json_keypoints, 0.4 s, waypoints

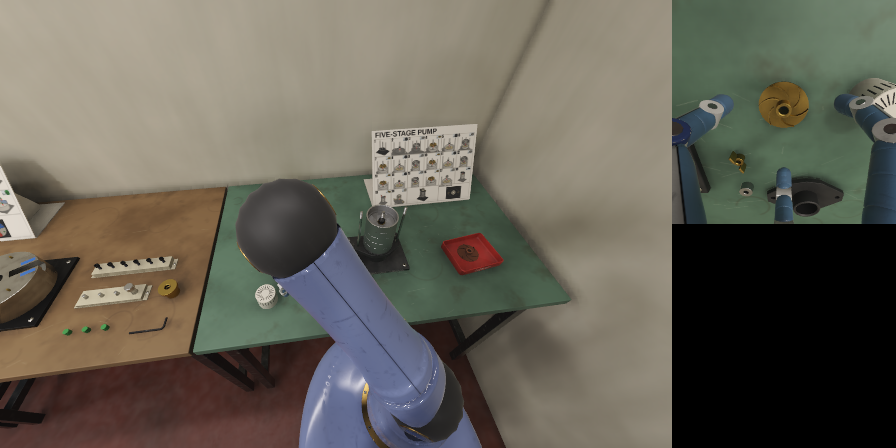R 404 178 931, 1 0 -100, 50 86 0, 108, tips 0 -62 147, 54 31 147, -54 31 147. Base. Head -9 49. Camera 17 140 1617, 65 -10 -75, -15 -99 0
{"arm": {"points": [403.6, 177.9, 1050.6, 372.2, 122.6, 930.4, 436.7, 233.0, 930.8], "thumb": [0.0, -62.1, 146.6], "index": [53.8, 30.7, 147.0], "middle": [-53.6, 30.7, 147.1]}, "base": [0.0, 0.0, 0.000], "head": [-0.149, 0.851]}

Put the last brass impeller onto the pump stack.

{"arm": {"points": [403.5, 178.0, 1037.0, 378.7, 134.1, 916.8, 430.0, 221.9, 917.2], "thumb": [0.0, -49.6, 146.6], "index": [40.9, 23.2, 147.0], "middle": [-41.0, 24.0, 147.1]}}
